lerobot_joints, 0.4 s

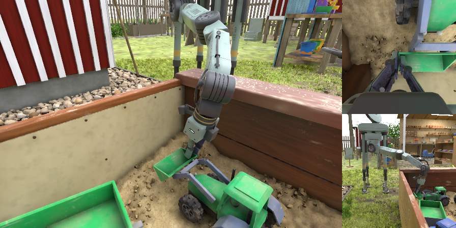R joints -63 82 115 31 -122 -80 -53, 679 450 215, -1 -29 -96, 100 0 0, 3. Torso joints 208. Camera 1067 748 602, -63 -62 -46, -70 71 0
{"j1.pos": -63.3, "j2.pos": 82.0, "j3.pos": 115.3, "j4.pos": 31.0, "j5.pos": -121.9, "j6.pos": -80.2, "j7.pos": -52.6, "grip.pos": 3, "t1.pos": 208.4}

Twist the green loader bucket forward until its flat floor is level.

{"j1.pos": -68.9, "j2.pos": 90.8, "j3.pos": 124.6, "j4.pos": 55.5, "j5.pos": -116.3, "j6.pos": -64.3, "j7.pos": -68.3, "grip.pos": 0, "t1.pos": 205.1}
